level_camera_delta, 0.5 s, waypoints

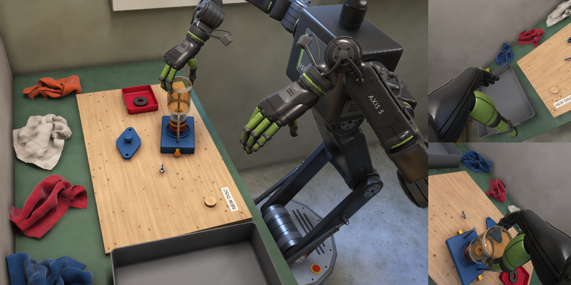R -41 694 1013, -1 100 -1, -78 -2 -62, 65, tips 15 7 124, 24 86 125, 6 87 125, -10 42 56, -22 42 51. L 170 554 642, 0 100 0, 94 0 34, 96, tips 15 12 123, 21 -106 124, 4 -106 125, -13 -107 122, -28 -104 102. Base. Camera 926, 6 67 74, 100 -9 0

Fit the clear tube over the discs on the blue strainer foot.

R499557499501500500485t501516499i499491500m500493499r500500500l501499500 L500500500500500500500 B500500500
